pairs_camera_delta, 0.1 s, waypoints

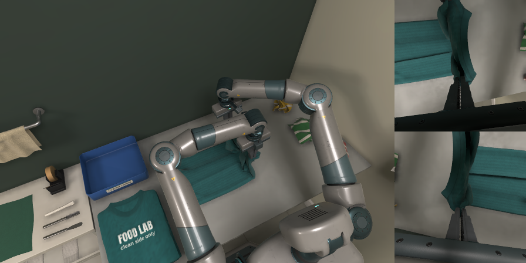R 156 -36 1182, 16 55 82, -89 43 -12, 4. L 245 105 1057, 16 55 82, 89 -43 12, 4. Base. Camera 1119, -4 -61 -79

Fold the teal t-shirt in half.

R: position x=+0 y=+0 z=+0 rotation rx=+0.1 ry=+0.1 rz=+0.0 grip=-4 | L: position x=+0 y=+0 z=+0 rotation rx=+0.0 ry=+0.2 rz=+0.0 grip=-4 | base forward=+0 left=+55 turn_left=+0.0
